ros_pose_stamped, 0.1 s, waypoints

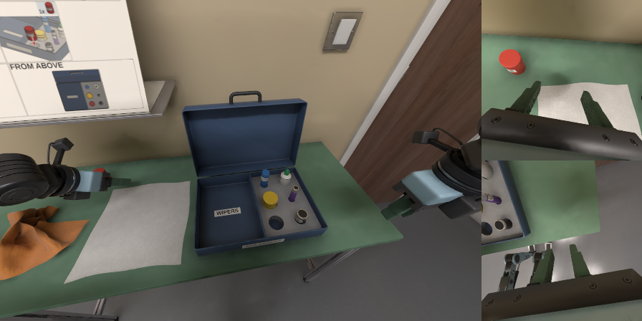R 385 -327 147, 8 2 -100, 18 -98 -1, 29. L 525 389 72, 61 -8 -79, -9 -100 4, 73. Base. Head 0 44. Camera 217 0 458, 72 0 -69, 0 -100 0
right_pose: {position: {x: 0.3846, y: -0.3271, z: 0.1474}, orientation: {x: -0.995, y: -0.089, z: -0.040, w: 0.007}}
right_gripper: {position: 0.0293}
left_pose: {position: {x: 0.5249, y: 0.3887, z: 0.0715}, orientation: {x: 0.945, y: -0.037, z: 0.322, w: 0.031}}
left_gripper: {position: 0.0731}
base: {forward: 0.0000, left: 0.0000, turn_left: 0.000}
head: {pan: 0.002, tilt: 0.768}

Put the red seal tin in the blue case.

right_pose: {position: {x: 0.3853, y: -0.3263, z: 0.1471}, orientation: {x: -0.995, y: -0.088, z: -0.039, w: 0.010}}
left_pose: {position: {x: 0.5340, y: 0.4399, z: 0.0691}, orientation: {x: 0.947, y: 0.022, z: 0.319, w: 0.005}}
base: {forward: 0.0003, left: -0.0002, turn_left: 0.000}
head: {pan: -0.007, tilt: 0.762}
